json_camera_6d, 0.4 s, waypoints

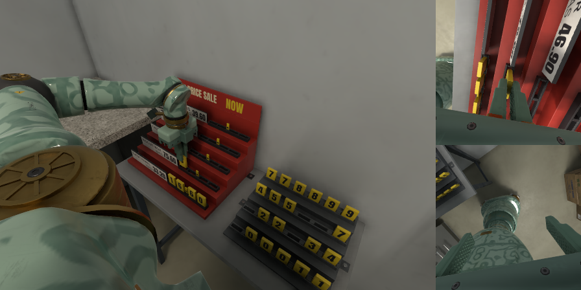R 286 147 17, 0 78 62, 56 51 -65, 110. L -114 33 674, 0 78 62, 63 -49 61, 7. Base. Head 56 38. Camera 553, 0 -78 -62
{"right": {"position": [0.286, 0.147, 0.017], "rotation": [0.829, -0.346, 0.439, 0.559, 0.515, -0.650], "gripper": 0.110}, "left": {"position": [-0.114, 0.033, 0.674], "rotation": [-0.779, -0.388, 0.492, 0.626, -0.487, 0.608], "gripper": 0.007}, "base": [0.000, 0.000, 0.000], "head": [0.979, 0.669]}

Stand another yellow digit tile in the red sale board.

{"right": {"position": [0.286, 0.147, 0.017], "rotation": [0.829, -0.346, 0.439, 0.559, 0.515, -0.650], "gripper": 0.110}, "left": {"position": [-0.114, 0.044, 0.682], "rotation": [-0.779, -0.388, 0.492, 0.626, -0.488, 0.608], "gripper": 0.000}, "base": [0.000, 0.000, 0.000], "head": [0.977, 0.669]}
